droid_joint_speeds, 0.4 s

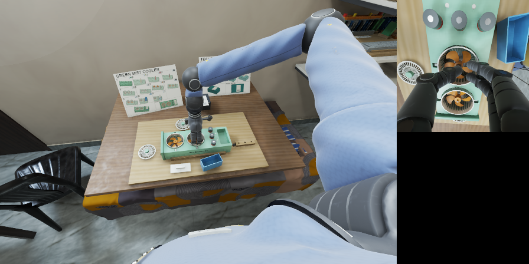R joints 97 38 -114 119 -71 -6 0, 633 -171 917, 2 -1 -100, -98 18 -2, 9, tips 0 -13 176, 15 18 178, -15 19 178. Torso joints 776. Base. Head -18 50. Camera 126 -29 1588, 62 -19 -76, -30 -95 0

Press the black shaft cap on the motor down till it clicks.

[0.03, 0.01, 0.02, 0.01, -0.02, 0.03, 0.01, 0.88, 0.000, 0.016, -0.003, 0.000, 0.000, 0.000, 0.000, 0.000, 0.000, 0.000, 0.000, 0.000, 0.000, 0.00, 0.00]
